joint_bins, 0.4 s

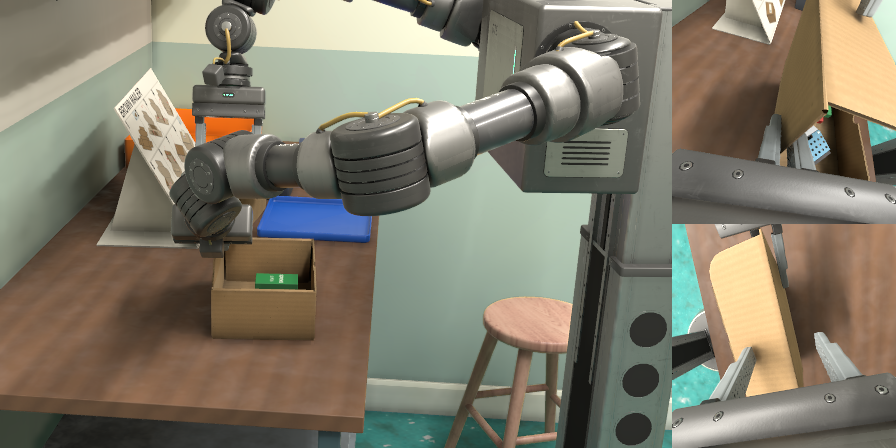R joints 107 6 -103 83 -65 20 85, 559 10 236, 2 26 -97, 100 -5 0, 72. L joints 79 39 -93 86 -38 30 54, 571 108 141, -5 -82 -57, -100 5 1, 9. Torso joints 742. Base. Camera 521 1539 653, -8 -94 -32, -100 8 4

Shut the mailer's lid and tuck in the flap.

128 128 128 128 128 128 128 167 128 128 128 128 128 128 128 19 128 128 128 128
